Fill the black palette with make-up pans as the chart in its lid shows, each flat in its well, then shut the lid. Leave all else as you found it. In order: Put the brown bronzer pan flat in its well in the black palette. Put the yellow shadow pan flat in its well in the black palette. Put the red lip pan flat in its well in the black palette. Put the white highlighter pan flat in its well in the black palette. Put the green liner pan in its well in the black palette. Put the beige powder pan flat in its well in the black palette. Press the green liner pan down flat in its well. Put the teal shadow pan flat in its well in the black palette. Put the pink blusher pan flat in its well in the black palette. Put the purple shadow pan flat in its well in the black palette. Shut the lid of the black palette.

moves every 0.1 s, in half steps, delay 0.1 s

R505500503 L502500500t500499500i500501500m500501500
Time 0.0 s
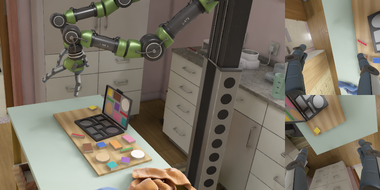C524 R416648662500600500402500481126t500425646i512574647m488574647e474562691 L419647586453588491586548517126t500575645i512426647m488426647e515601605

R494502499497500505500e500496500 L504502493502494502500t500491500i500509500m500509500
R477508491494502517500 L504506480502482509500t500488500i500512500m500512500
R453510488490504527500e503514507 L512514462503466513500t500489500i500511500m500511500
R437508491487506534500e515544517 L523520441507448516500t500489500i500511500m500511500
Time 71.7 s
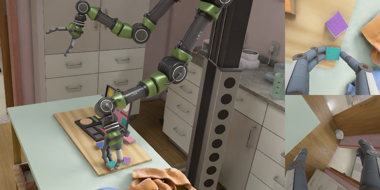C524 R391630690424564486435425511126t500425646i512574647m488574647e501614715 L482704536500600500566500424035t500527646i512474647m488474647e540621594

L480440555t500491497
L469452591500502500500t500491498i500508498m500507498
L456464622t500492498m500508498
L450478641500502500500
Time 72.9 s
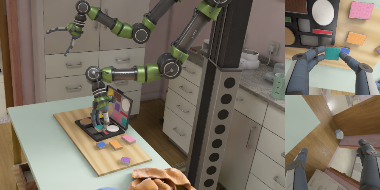C524 R391629690424564486435425511126t500425646i512574647m488574647e501614715 L462694589500600499563499423034t500525645i512474647m488474646e535622613

L498536512
L502524502
L502514500
hold
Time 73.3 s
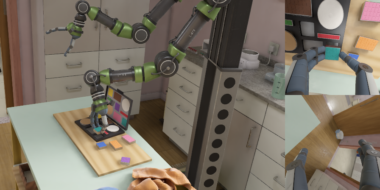C524 R391630690424564486435425511126t500425646i512574647m488574647e501614715 L461699591500600500563500423034t500525645i512474647m488474646e533621613

hold
hold
L502514500
L502526500
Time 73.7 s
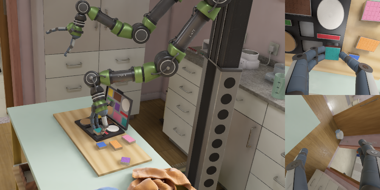C524 R391630690424564486435425511126t500425646i512574647m488574647e501614715 L461700591500600500563500423034t500525645i512474647m488474646e533621613

L502534500502500498500
L502530500
L500520500
L502510500500500500500
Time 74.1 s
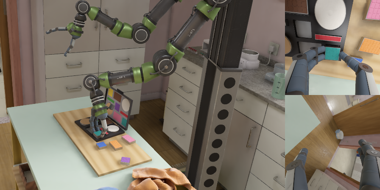C524 R391630690424564486435425511126t500425646i512574647m488574647e501614715 L461705591501600501563500423034t500525645i512474647m488474646e531620613

L502504500
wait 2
Lt500494499i500506499m500506499
L502502500t500498500i500502500m500502500
Lt500501500i500499500m500499500
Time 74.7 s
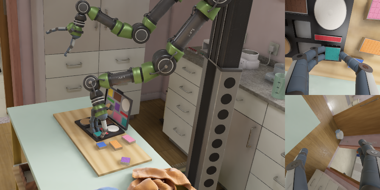C524 R391630690424564486435425511126t500425646i512574647m488574647e501614715 L461705591501600501563500423036t500527645i512473647m488473647e531620613

L502504500t500502500i500498500m500498500
Lt500503500i500497500m500497500
L502498500t500504500i500495500m500495500
L502480500t500512500i500488500m500488500
L504462501500504500500i500487500m500487500
L511456498500518500500i500493500m500493500
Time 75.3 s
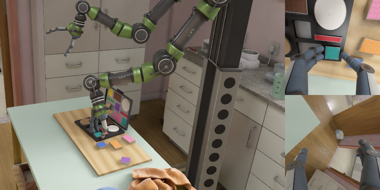C524 R391630690424564486435425511126t500425646i512574647m488574647e501614715 L461703591501600501563500423051t500534645i512466647m488466647e532620613

L523464499500538500500t500503500m500498500
L533478497500558502500m500501500
L542488496500572502500i500501500
L548496494500580502500
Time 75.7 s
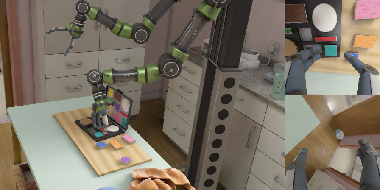C524 R391630690424564486435425511126t500425646i512574647m488574647e501614715 L464697591500600501545501411060t500539645i512461647m488462646e543626614

L553500493498584502500
L561502490498584502500
L570502488498586502500
L586496488500586500500
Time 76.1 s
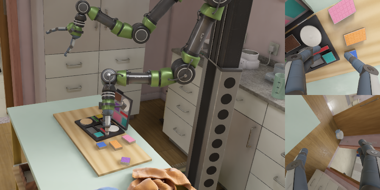C524 R391629690424564486435425511126t500425646i512574647m488574647e501614715 L472697590500600500505500400060t500539645i512462647m488462646e556630615

L601492488498586500500
L599490494498584502500
L589492502498582502500
L572502509500576502500
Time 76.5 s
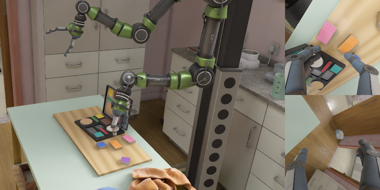C524 R391629690424564486435425511126t500425646i512574647m488574647e501614715 L488696588500600500453500412060t500539645i512462647m488462646e584632619

L555514512500566500500
L535532507500546500500
L520544504500526500500
L510538502
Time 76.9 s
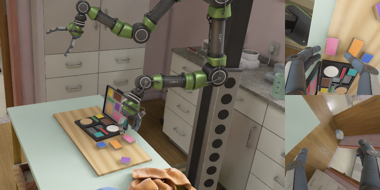C524 R391629690424564486435425511126t500425646i512574647m488574647e501614715 L497698590500600500425500434060t500539645i512462647m488462646e593631621

hold
hold
hold
hold
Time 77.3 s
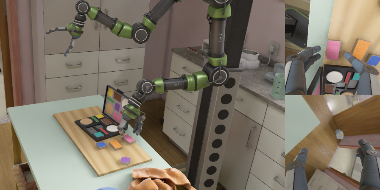C524 R391629690424564486435425511126t500425646i512574647m488574647e501614715 L497702590500600500424500436060t500539645i512462647m488462646e594631622

L500512500t500495500i500505500m500505500
L498522500500502500500
L498530500t500495500i500505500m500505500
L500528500t500495500i500505500m500505500
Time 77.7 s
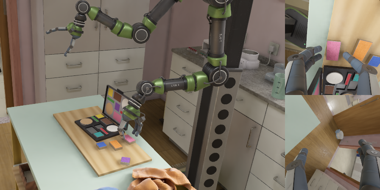C524 R391630690424564486435425511126t500425646i512574647m488574647e501614715 L497704590500600500423500436051t500535645i512466647m488466647e593631621

L500520500t500495500i500505500m500505500
Lt500495500i500505500m500505500
Lt500495500i500505500m500505500
L502500500t500495500i500505500m500505500
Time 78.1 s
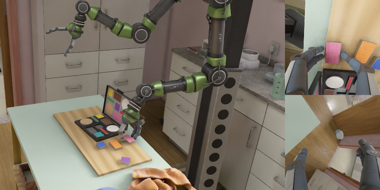C524 R391629690424564486435425511126t500425646i512574647m488574647e501614715 L497707590500600500423500436040t500529645i512472647m488471647e592631621

Lt500495500i500505500m500505500
L502502500t500495500i500505500m500505500
L502498500t500499500i500502500m500501500
L500488500t500495499i500504499m500503499
L500470500t500492497i500506498m500506498
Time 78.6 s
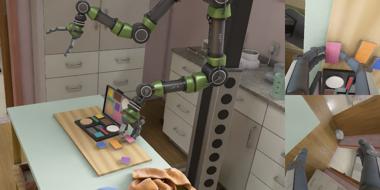C524 R391630690424564486435425511126t500425646i512574647m488574647e501614715 L497706590500600500423500436036t500527646i512474647m488474647e592631621

L496452501t500491497i500507498
L472446504t500490497i500508498m500507498
L441448508500502500500t500491498
L399466515m500508498
